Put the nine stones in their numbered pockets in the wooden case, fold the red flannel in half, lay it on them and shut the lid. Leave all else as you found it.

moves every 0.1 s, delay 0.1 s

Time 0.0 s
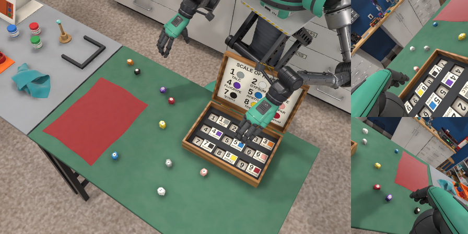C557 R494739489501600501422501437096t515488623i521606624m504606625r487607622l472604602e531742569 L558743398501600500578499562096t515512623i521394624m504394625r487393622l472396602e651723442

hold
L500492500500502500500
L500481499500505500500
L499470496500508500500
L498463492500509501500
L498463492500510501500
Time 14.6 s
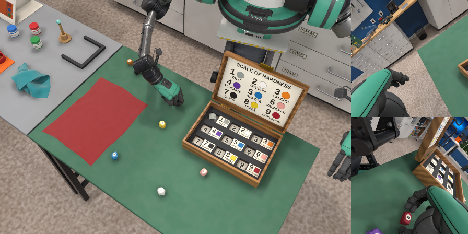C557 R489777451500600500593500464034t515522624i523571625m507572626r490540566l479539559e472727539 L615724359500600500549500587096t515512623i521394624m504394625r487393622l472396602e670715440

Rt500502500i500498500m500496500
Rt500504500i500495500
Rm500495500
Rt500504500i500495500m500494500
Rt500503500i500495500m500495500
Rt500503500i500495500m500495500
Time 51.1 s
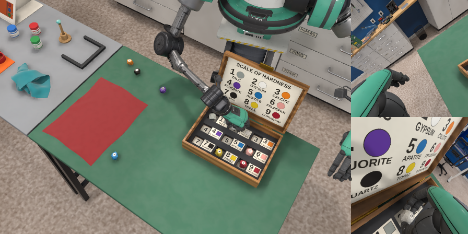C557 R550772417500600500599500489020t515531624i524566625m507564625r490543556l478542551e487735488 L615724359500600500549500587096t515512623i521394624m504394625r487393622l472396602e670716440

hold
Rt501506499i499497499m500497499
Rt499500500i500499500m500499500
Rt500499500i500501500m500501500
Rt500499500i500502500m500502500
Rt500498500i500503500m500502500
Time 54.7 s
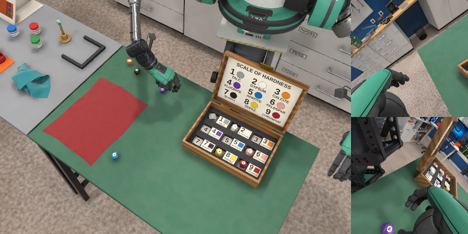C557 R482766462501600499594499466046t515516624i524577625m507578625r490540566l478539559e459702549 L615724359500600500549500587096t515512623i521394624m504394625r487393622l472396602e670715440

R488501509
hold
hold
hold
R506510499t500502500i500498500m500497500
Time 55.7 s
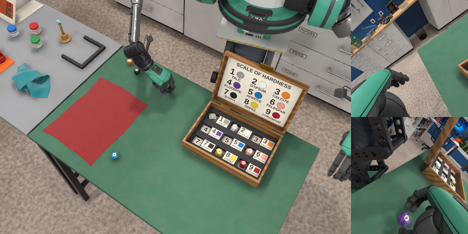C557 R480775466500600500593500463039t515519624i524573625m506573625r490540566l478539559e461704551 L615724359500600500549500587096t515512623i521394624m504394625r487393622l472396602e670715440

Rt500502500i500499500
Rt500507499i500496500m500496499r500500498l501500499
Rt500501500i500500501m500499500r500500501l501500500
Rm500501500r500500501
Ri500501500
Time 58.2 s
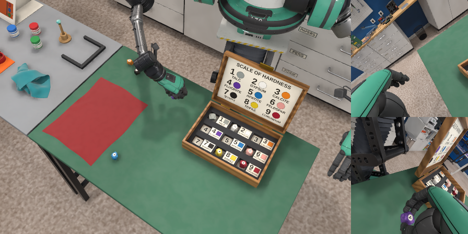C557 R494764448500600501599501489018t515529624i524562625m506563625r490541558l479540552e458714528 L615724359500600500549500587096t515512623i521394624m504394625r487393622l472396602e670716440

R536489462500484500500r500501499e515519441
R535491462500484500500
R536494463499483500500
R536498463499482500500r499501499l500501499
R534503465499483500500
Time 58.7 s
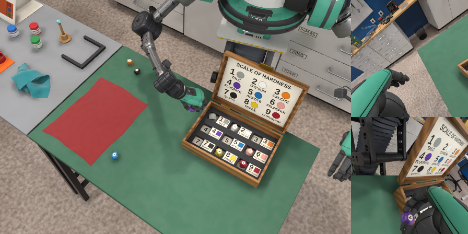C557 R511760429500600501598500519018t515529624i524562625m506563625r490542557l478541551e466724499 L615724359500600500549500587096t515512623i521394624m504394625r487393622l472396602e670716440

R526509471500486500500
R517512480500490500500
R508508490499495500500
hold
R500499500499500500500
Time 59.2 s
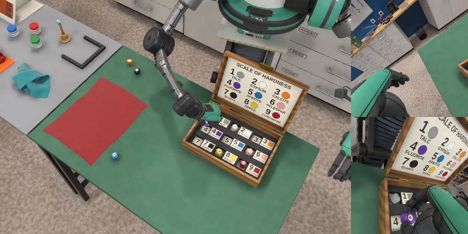C557 R523764416500600501592500540018t515529624i524562625m506563625r490543556l478542551e477724480 L615724359500600500549500587096t515512623i521394624m504394625r487393622l472396602e670716440

hold
R500500500
R499505501
R497511503
R497515504
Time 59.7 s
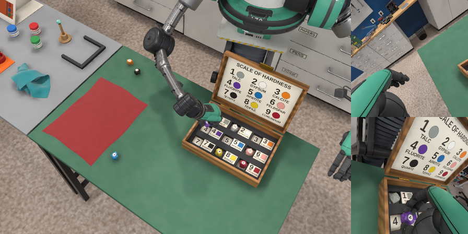C557 R523764416500600500592500540018t515529624i524562625m506563625r490543556l478542551e477724481 L615724359500600500549500587096t515512623i521394624m504394625r487393622l472396602e670716440

R498517502
R500514501
R501509500
R500504500
R500502500
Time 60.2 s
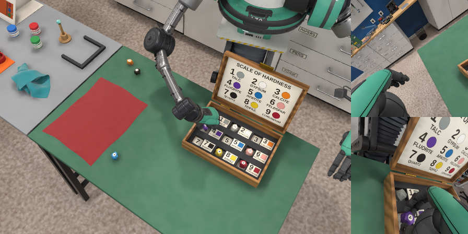C557 R522771417500600500592500540018t515529624i524562625m506563625r490543556l478542551e478726482 L615724359500600500549500587096t515512623i521394624m504394625r487393622l472396602e670716440

hold
Rt501512497m500494498r500501500
Rt501508498i499495499m500495499
Rt501506499i499497499m500497499
Rt500502500i500499500m500499500r500499500
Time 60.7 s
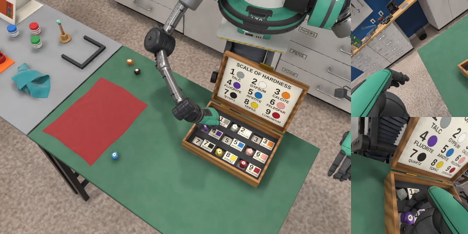C557 R522772417500600500592500540019t515528624i524561625m506563625r490543556l478542551e478726482 L615724359500600500549500587096t515512623i521394624m504394625r487393622l472396602e670716440

R500499500t500500499i500501500m500501500
Rt500499500i500502500m500502500
Rt500499500i500503500m500502500
Rt500498500i500503500m500502499
Rt500494500i500508500m500507500r500499504l501498502
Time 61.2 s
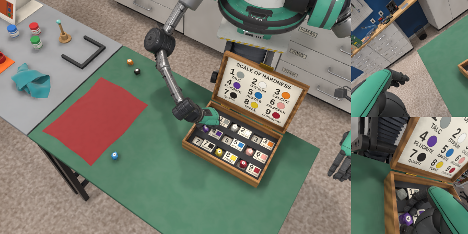C557 R522772417500600500592500540023t515527624i524564625m506565625r490542556l478542551e478726482 L615724359500600500549500587096t515512623i521394624m504394625r487393622l472396602e670716440

Rt500490500i500512500m500511500l501498505
Ri500510500r500499507l500499504
Rr500499505l500499502
Rm501502500r500499505l500499504
Rr500500502
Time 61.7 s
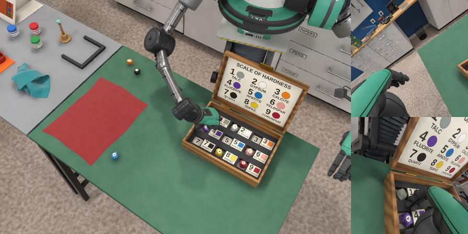C557 R522772417500600500592500540045t514517624i524577625m506577625r490540564l478539555e478726482 L615724359500600500549500587096t515512623i521394624m504394625r487393622l472396602e670716440

Rr500500502l501500503
R500499500
R500496500
R500492500l500500501
R498487500500501500500
R493481500500504500500
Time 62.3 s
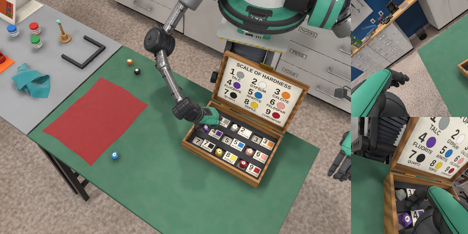C557 R522770417500600500592500540046t515516624i524577625m507577625r490540566l479539559e478726482 L615724359500600500549500587096t515512623i521394624m504394625r487393622l472396602e670716440

R485477498500509500500
R475481496500514500500
R466487493500518500500
R462493492500520499500
R461497491500520499500
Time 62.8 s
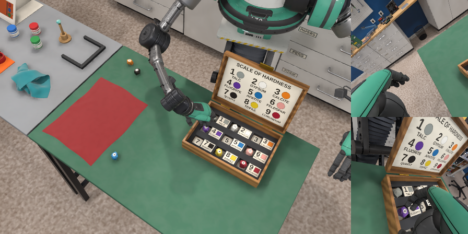C557 R513761415499600500597501523046t515516624i524577625m507577625r490540566l479539560e472723486 L615724359500600500549500587096t515512623i521394624m504394625r487393622l472396602e670716440

R462500490500520500500
R462501489500520500500
R461502489500520500500
R461503489500520500500
R461503488500520501500
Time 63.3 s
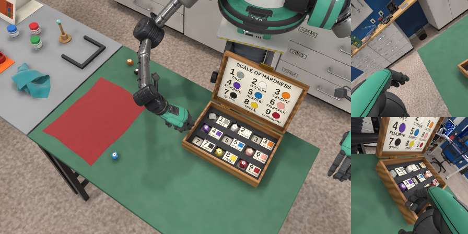C557 R494761410501600500599499487046t515516624i524577625m507577625r490540566l479539560e467721492 L615724359500600500549500587096t515512623i521394624m504394625r487393622l472396602e670716440

R462504488500520501500
R461504487499520501500
R461504487499520500500
R461503487499520500500
R461503487500520500500
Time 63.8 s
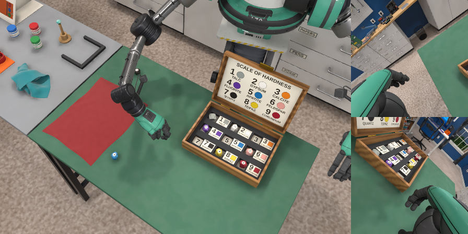C557 R474763404500600500589500454046t515516624i524577625m507577625r490540566l479539560e465719493 L615724359500600500549500587096t515512623i521394624m504394625r487393622l472396602e670716440

R461504486500520501500
R461504486499520501500
R461503486499520501500
R460502487500520500500
R460501487500520500500
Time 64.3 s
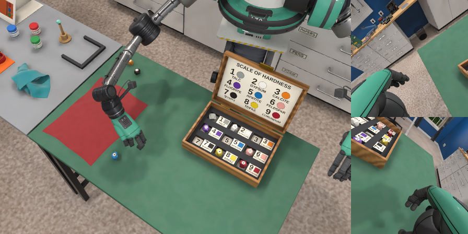C557 R454765398500600500567500426046t515516624i524577625m507577625r490540566l479539560e464717491 L615724359500600500549500587096t515512623i521394624m504394625r487393622l472396602e670716440

R461502488499519501500
R466502490499516501500
R475501492500512501500
R487500495500507501500
hold
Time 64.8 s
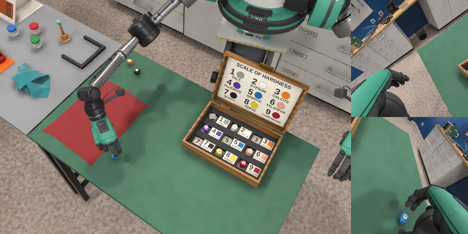C557 R436766392501600500542500409046t515516624i524577625m507577625r490540566l479539560e464713484 L615724359500600500549500587096t515512623i521394624m504394625r487393622l472396602e670716440

hold
hold
R503509494t500504500i500496500m500496500
R504519489t500505500i500495500m500495500
R505524489
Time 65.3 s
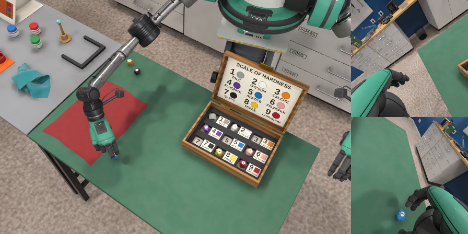C557 R435768391500600500540500408044t515517624i524576625m507576625r490540566l479539560e464712483 L615724359500600500549500587096t515512623i521394624m504394625r487393622l472396602e670716440

R503520493499500501500t501504500r500500499l500500499
R502514497t500501500r500501500l501500500
R500508499t500503500i500498500m500498500r500500499
Rt500500501i499500500m500499500r500500501l500500501
Rt500499500i500501500
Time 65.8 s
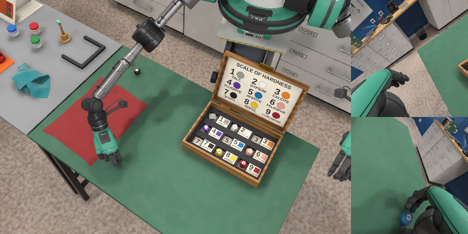C557 R436777388500600499540500408035t515522624i524571625m507572625r490540566l479539559e468712477 L615724359500600500549500587096t515512623i521394624m504394625r487393622l472396602e670716440

Rt500499500i500501500m500501500
hold
Rr500500499
Rt500505500i500495500m500495500l500500499
hold
Rt500505500i500495500m500495500
Rt500505500i500495500m500495500
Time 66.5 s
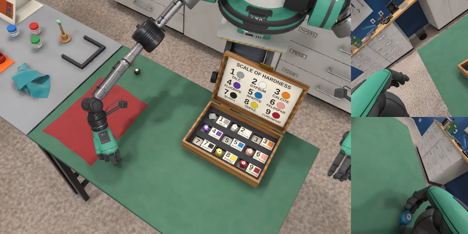C557 R436777388499600499540500408028t515525625i524568625m507568625r490540566l478539559e468712477 L615724359500600500549500587096t515512623i521394624m504394625r487393622l472396602e670716440

Rt500502500i500495500m500495500
Rt500499500i500495500m499500500
Rt500505499i500499500m500498499
Rt501512497i499498499m500496498r500500498l501501498
Rt501513496m500495498r500500497
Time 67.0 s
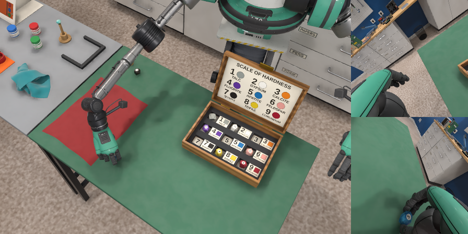C557 R436777388499600499540500408023t515526625i524564626m506565625r490540566l478539559e468712477 L615724359500600500549500587096t515512623i521394624m504394625r487393622l472396602e670716440

Rt501511497i499496498r500500497l501501497
R503495501i499494498m500494498r500500497
R507487501500499500500r500500497l500500498
R516479503500498500500t501510498r500500497l500500498
R527476505500496500500
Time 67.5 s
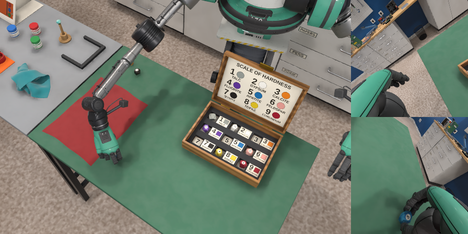C557 R437775388499600499541500409018t515530624i523564625m506563625r490540561l479540556e468713479 L615724359500600500549500587096t515512623i521394624m504394625r487393622l472396602e670716440

R539476507500494500500i500495499r500501497l500501498e492510526
R548478508500492499500t501510498i499494499l500501498e493508523
R553481509501492499500t501511497i499493498m499495498r500501498l500501498
R555484509501492499500r500501498l500501498
R556487509500492499500t501512496i499491497m500494498
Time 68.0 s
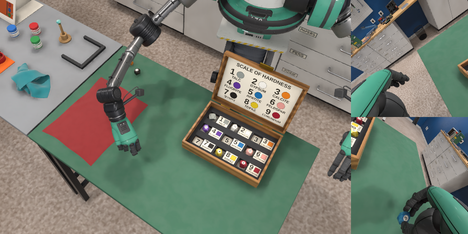C557 R457764391499600499550500413016t515532624i524563625m506562624r490541558l478541552e464718491 L615724359500600500549500587096t515512623i521394624m504394625r487393622l472396602e670716440

R556489509500492499500r499501499
R556491510500492499500
R556493509500492499500
R557495509501492499500
R557496509501492500500
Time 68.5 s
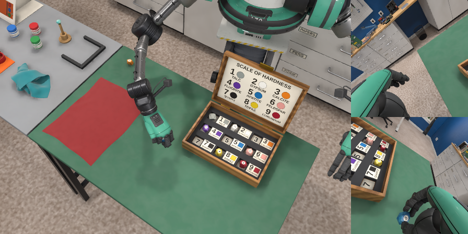C557 R485758395499600499561500421015t515532624i524563625m506561624r490542556l478542551e466722496 L615724359500600500549500587096t515512623i521394624m504394625r487393622l472396602e670716440

R557498509500492500500
R556499509500492499500
R556500509500492499500
R556502509500492499500
R556505509500492500500
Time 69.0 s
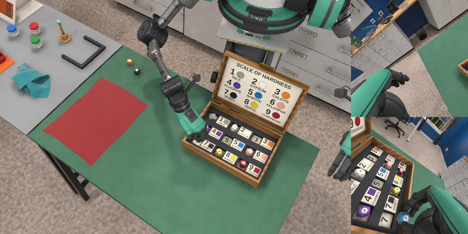C557 R514757400500600499571500430015t515532624i524563625m506561624r490542556l478542551e472726493 L615724359500600500549500587096t515512623i521394624m504394625r487393622l472396602e670716440

R555507510500492500500t503512497r500501500
R550509509500493500500
R540512507500494499500
R526511504500496499500
R512506502
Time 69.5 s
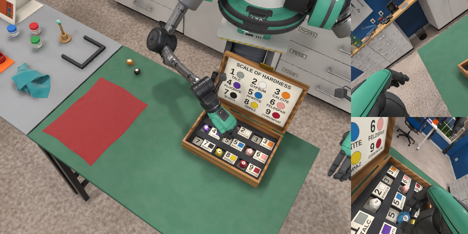C557 R540762404500600500580500440015t516532624i524563625m506561624r490543556l478542551e480731488 L615724359500600500549500587096t515512623i521394624m504394625r487393622l472396602e670716440

hold
hold
R500506497
R501513495t501513496m500496499
R501519495
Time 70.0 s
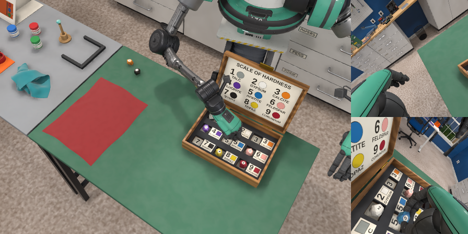C557 R543765403500600500581499441015t516532624i524563625m506561624r490543556l478542551e482732488 L615724359500600500549500587096t515512623i521394624m504394625r487393622l472396602e670716440

R500519497
R500514499
R501508500
hold
hold
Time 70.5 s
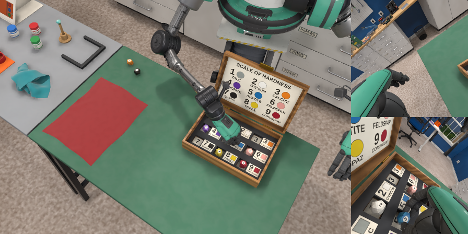C557 R543771402501600499581499441016t515530624i524561624m506560624r490543556l478542551e484733488 L615723359500600500549500587096t515512623i521394624m504394625r487393622l472396602e670716440

hold
Rt501508498i499497499m500499499
Rt500501500i500501500m500501500
Rt500499500
Ri500502500m500502500
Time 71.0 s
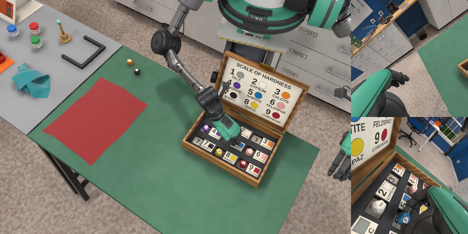C557 R543771402501600499581499441018t514528625i524562624m506560624r490543556l478542551e484734488 L615724359500600500549500587096t515512623i521394624m504394625r487393622l472396602e670716440

R500501500t501499499i500502500m500503500
Rt501499499i500503500m500504500
Rt501492500i500510501m500510501r500499502l501498502
Rt501487500i500514501m500513501r500498506l500499503
Rt501487500i500510501m500511501r500500505l500498506
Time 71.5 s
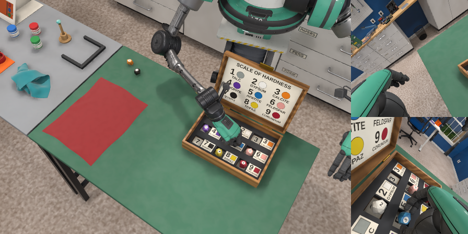C557 R543772402500600500581499441032t515523624i524570625m506569625r490542557l478541552e484734488 L615724359500600500549500587096t515512623i521394624m504394625r487393622l472396602e670716440

Rt500490500r500499503l500499504
Rt500497500r500500502
Rt500502500r500500502l501500502
R500499500t500504500r500500502
R500498500r500500502l500500502
R500495500r500500502
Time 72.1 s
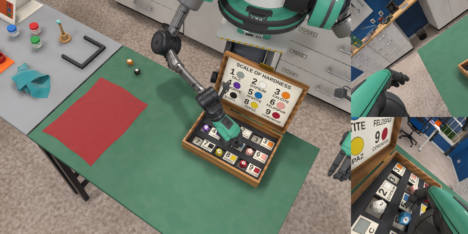C557 R543772402500600500581499441048t515514624i524577626m506577625r490541564l479539558e484734488 L615724359500600500549500587096t515512623i521394624m504394625r487393622l472396602e670716440

R500491501l500500501
R496484504500499501500r500499501
R490475509500498501500
R480471517500496500500
R469473528500493500500
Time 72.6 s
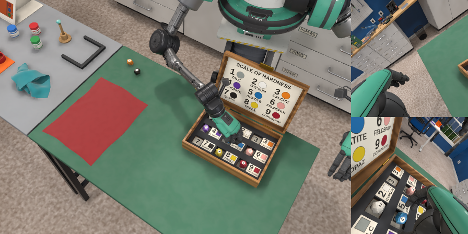C557 R541766404499600499581500442047t515516624i524577626m506577625r490540566l478539559e481732488 L615724359500600500549500587096t515512623i521394624m504394625r487393622l472396602e670716440

R461480536501490500500
R457485539501489500500
R456491540501489500500
R455495540501490500500
R455498540501490500500
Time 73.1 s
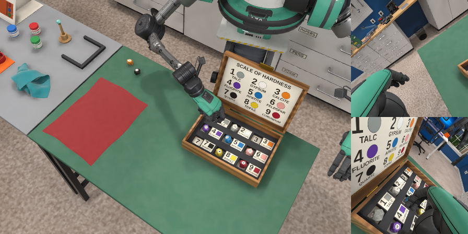C557 R523756421500600499589500455047t515516624i524577626m506577625r490540566l478539559e466725503 L615724359500600500549500587096t515512623i521394624m504394625r487393622l472396602e670716440

R455499540501489500500
R455501540501489500500
R455503540501490500500
R455505541501490500500
R455506541501490500500e487454534
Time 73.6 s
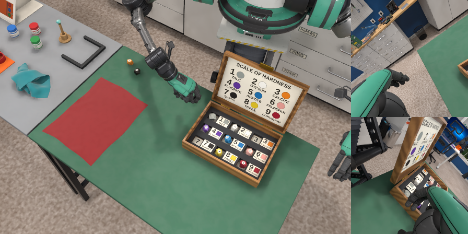C557 R501755441500600498596499472047t515516624i524577626m506577625r490540566l478539559e454709525 L615724359500600500549500587096t515512623i521394624m504394625r487393622l472396602e670716440

R459506537501490500500e488448524
R467506529501492501500e491453514
R473505523501493501500e499479513
R475506522501494500500
R468507529501493500500
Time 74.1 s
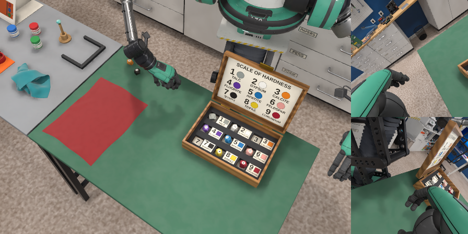C557 R482758457500600499599500487047t515516624i524577626m506577625r490540566l478539559e450688537 L615724359500600500549500587096t515512623i521394624m504394625r487393622l472396602e670715440

R460509536501491501500
R456511540501490501500
R456512540501490501500
R456513539501490501500e508503513
R457513538501490501500
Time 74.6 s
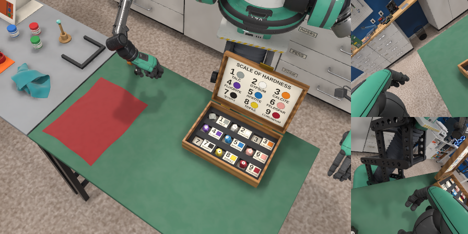C557 R464762475500600498600500501047t515516624i524577626m506577625r490540566l478539559e458698550 L615724359500600500549500587096t515512623i521394624m504394625r487393622l472396602e670715440

R462510534501491501500
R469506528501493501500
R481503517502496500500
hold
R499500501501499501500
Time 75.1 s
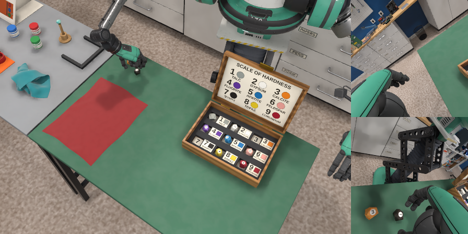C557 R447766490501600499599500514047t515516624i524577626m506577625r490540566l478539559e460698553 L615724359500600500549500587096t515512623i521394624m504394625r487393622l472396602e670716440

hold
hold
R507510501t500505500i500495500m500495500
R513520502
R513524503i500496500m500496500
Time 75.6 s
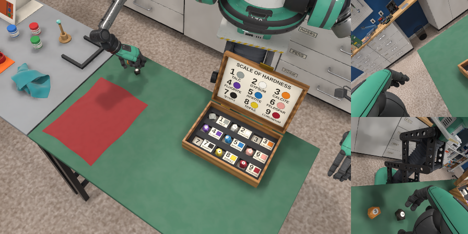C557 R448767490500600500599500515044t515517624i524576626m506576625r490540566l478539559e460698553 L615724359500600500549500587096t515512623i521394624m504394625r487393622l472396602e670716440

R508520502e499499499
R503514501t500506499i499496499m500497499r500500499l501500499e498498498
R501508500t500499500i500499500m500499500r500500501l501500500
Rt500504500i500498500m500497500r500500499
Rt499499501i500502501m500501501r500500501
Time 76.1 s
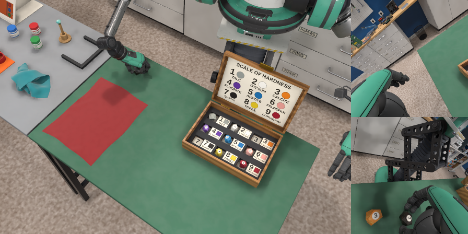C557 R451777491500600500599500515032t516523624i524570625m506571625r490540565l479539559e460699553 L615724359500600500549500587096t515512623i521394624m504394625r487393622l472396602e670715440

Ri500501500
R500500500m500502500
hold
Rt500506500i500495500m500494500
Rm500495500
Rt500506500i500495500m500494500
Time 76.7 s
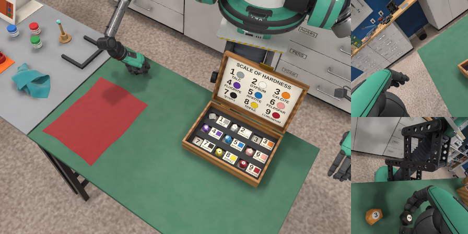C557 R451777491500600500599500515029t515525625i524569625m506568626r490540566l479539559e460699553 L615724359500600500549500587096t515512623i521394624m504394625r487393622l472396602e670716440

Rt500505500i500495500m500494500
Rt500500499i500499500
Rt501504499i500498499m500499499
Rt501510498i499496499m500497498r500500498l500500499
Rt501516496i499494498m500495497r500500497l500500497
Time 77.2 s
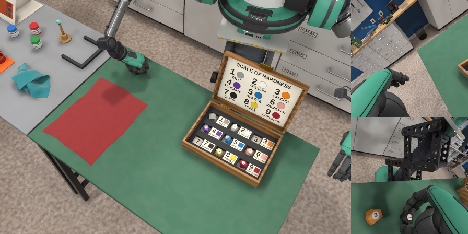C557 R451777491500600500599500515023t515527625i524566625m506564626r490540566l479539559e460699553 L615724359500600500549500587096t515512623i521394624m504394625r487393622l472396602e670716440

R502496497t501516495i499493498m499493497r500500497
R505489492500499499500i499492498r500500497l501500497
R510485482500497499500t502514496r500500497
R517485471500494499500r500500497l501501498
R521487465500493499500r500500497l500500498
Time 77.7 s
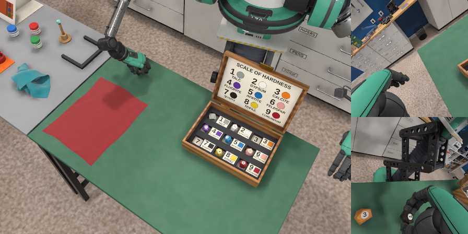C557 R454773486501600500598500518021t514529624i524565625m506564625r490540561l479540555e459698551 L615724359500600500549500587096t515512623i521394624m504394625r487393622l472396602e670716440

R521489465500494498500
R520490468500495498500r500501497l500500498
R520491468500496499500e495512476
R523491465499496499500e504534476
R527492460499495499500r499501499l500501499e507540470
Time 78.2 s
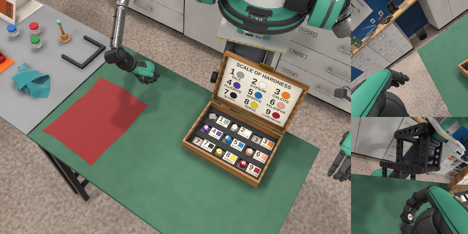C557 R465768469502600501596497527021t515529624i524565625m506564625r490541557l479540552e451695537 L615724359500600500549500587096t515512623i521394624m504394625r487393622l472396602e670716440

R530490456499494499500
R532490454499495499500
R534490454499495500500r500501499l500501499
R534491455500496500500e512521453
R534491456500497500500e509509452
